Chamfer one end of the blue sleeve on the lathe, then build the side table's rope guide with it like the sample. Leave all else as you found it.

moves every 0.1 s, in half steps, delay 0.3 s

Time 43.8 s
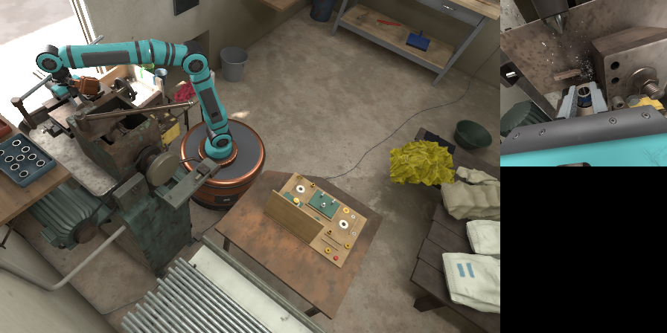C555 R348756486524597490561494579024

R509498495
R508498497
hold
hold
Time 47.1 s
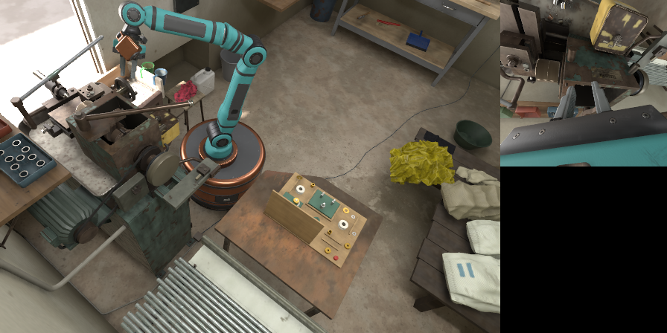C555 R406712492483585451597506477031

R565476453488534507500
R560476456488532507500
R557478456489530506500
R557476459489530506500
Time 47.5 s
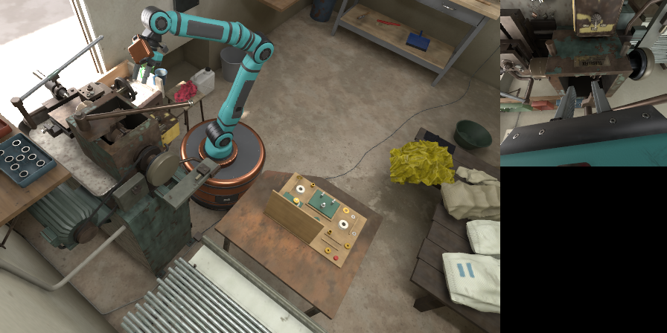C555 R418708484468581451589508455031

R557478459489528506500
R555478460489528506500
R555480460491528505500
R554480458491530505500
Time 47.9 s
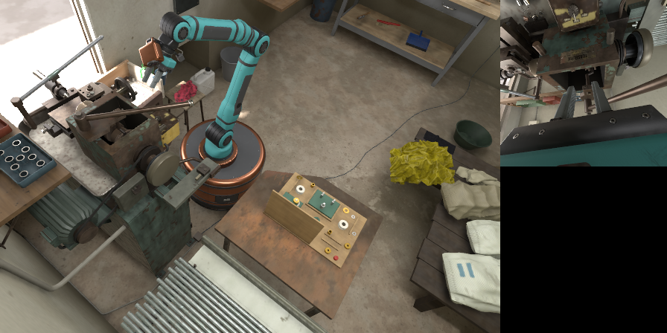C555 R428704476456577454578508438031

R555480457491530505500
R557478456489530506500
R560476456489532506500
R565478453489534506500
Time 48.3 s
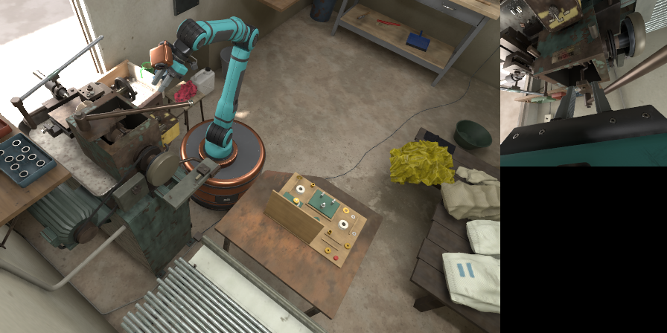C555 R438700468445573459565507425031

R570482446489538506500
R561498451489534506500
R536528465492524503500
R511550481497512502500
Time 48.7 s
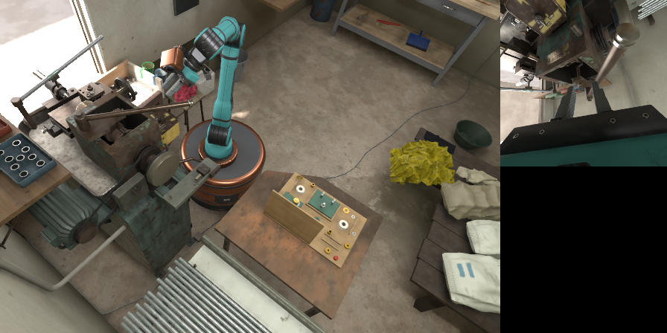C555 R449697460435568466549504413031

R495558494
R493548498
hold
R500510500
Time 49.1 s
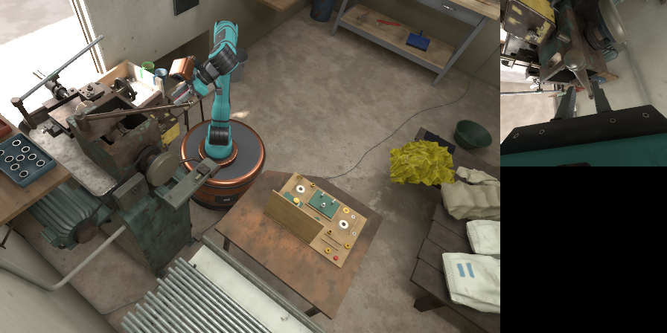C555 R456700453428564474534500406031

hold
hold
hold
hold
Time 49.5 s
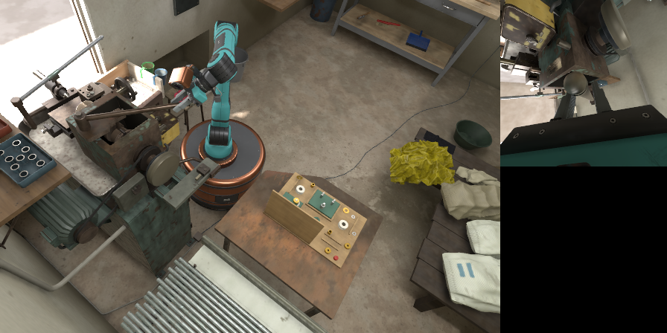C555 R455706452428564474534500406031

R501498504
R499498506
hold
R500498503
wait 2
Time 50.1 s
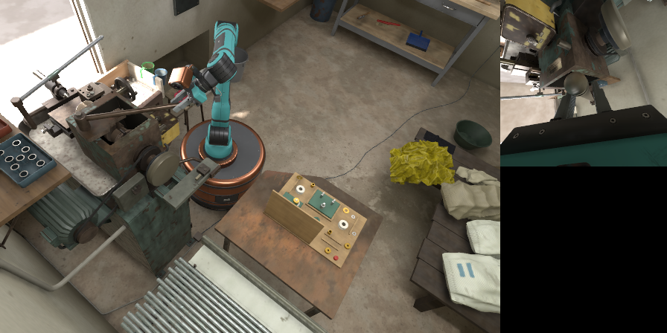C555 R455706452428564474534500406031

hold
R502498503500500500469
hold
hold
R501498502
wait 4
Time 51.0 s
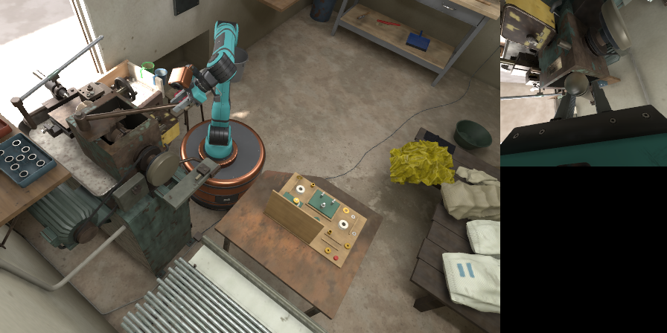C555 R455707452428564474534500406021

R499498508500498500500
R496498518500494500500
R491498527498490501500
R488498534498488501500
R487498538500486500500
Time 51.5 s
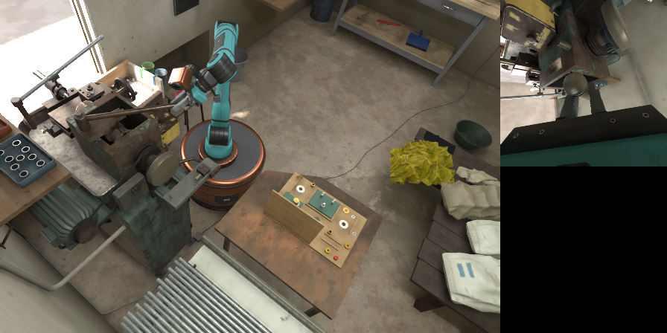C555 R455707452428564474534501406019

R487498535500488500500
R491498527500492500500
hold
hold
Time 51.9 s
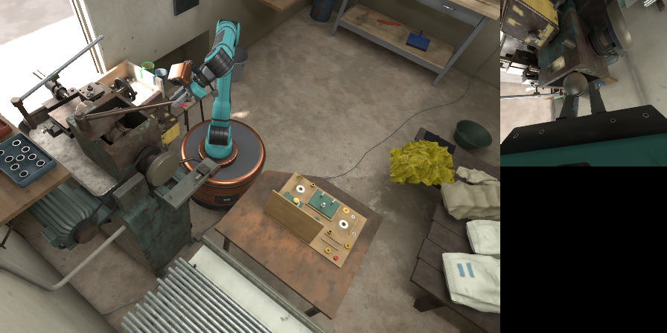C555 R453707457430564469540500409020

R501498504
hold
hold
R501498504499500498524
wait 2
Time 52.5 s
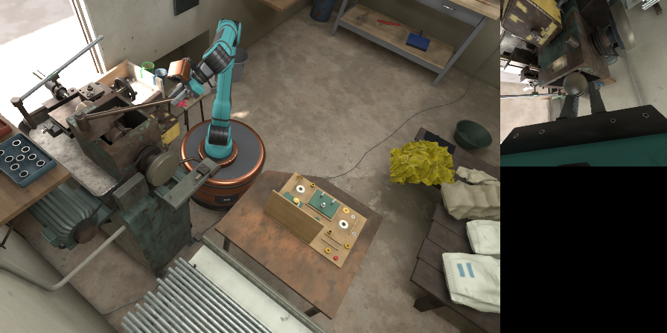C555 R452707460431564467543500410020

hold
R508488504
R517468509
R521452527500496500500
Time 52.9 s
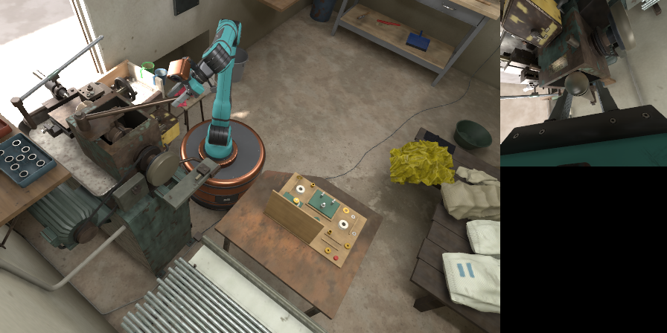C555 R452707460431565467543500410044

R512448551502490499500
R497460575505484496500
R480480586506478495500
R470498586506476495500
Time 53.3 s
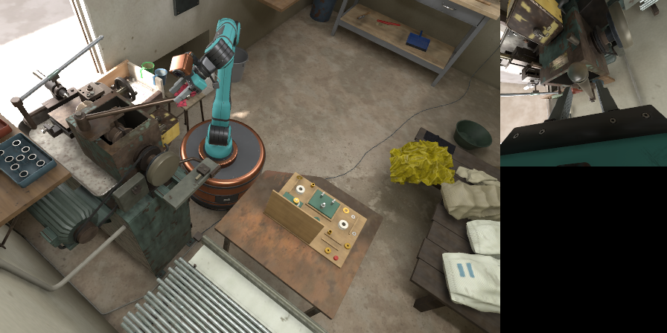C555 R454700464432565466545500411044

R470510576505476496500
R473518564505480496500
R475524552505480496500
R475526547505482496500
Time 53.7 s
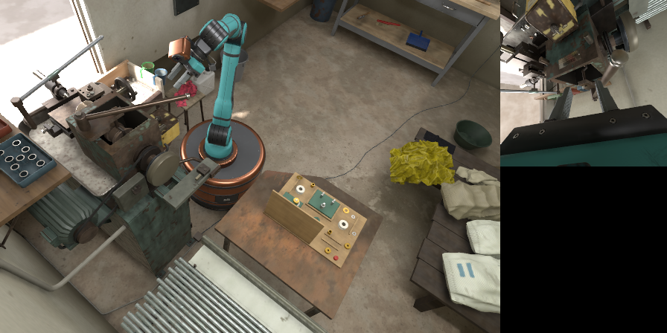C555 R449699479439568459557502418044

R475538540505480496500
R472558526505476494500
R471578518505474494500
R470596508508472494500
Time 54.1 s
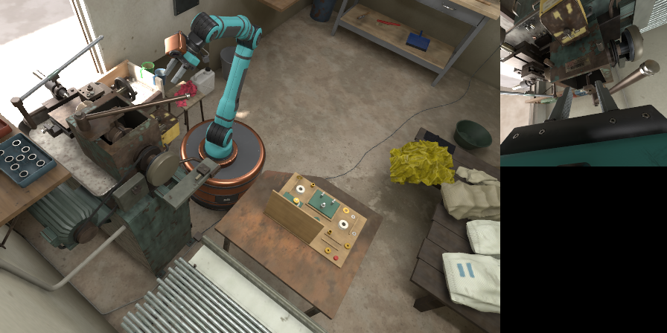C555 R445703487446571455566502425044

R468612502508468494500
R465622497510466493500
R465626497510466493500
R465626497510468493500
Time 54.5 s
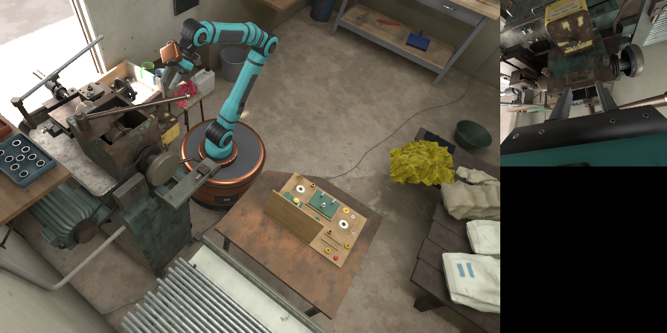C555 R440717490457574449578502437044

R466624496510468493500
R470610488506474495500
R474592480505482496500
R480572475
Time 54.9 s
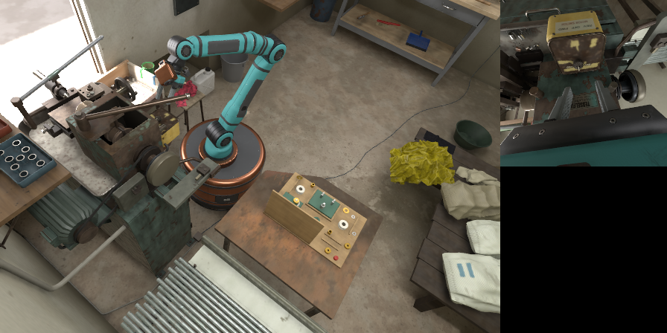C555 R434740489471579446589501455044

R486556473
R493534480
hold
hold
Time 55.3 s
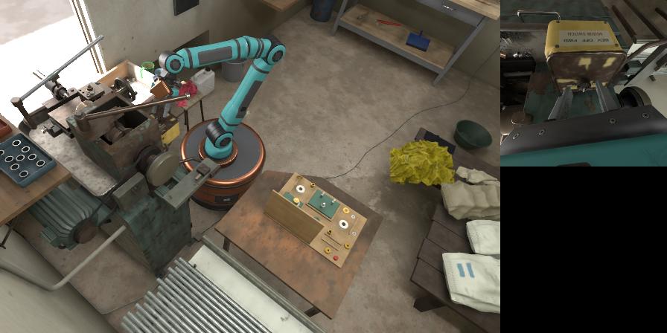C555 R430756485479581445593500464044

hold
hold
hold
R500498500
R497498500
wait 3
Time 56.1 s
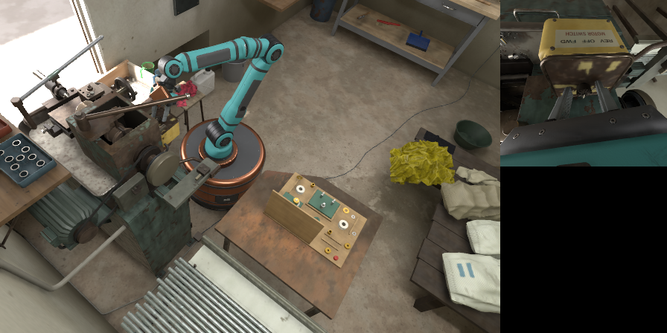C555 R429760483479581445593500464044

R501498502500500500460
R500498500500500500460
R500500500500500500460
R498500501500500500490
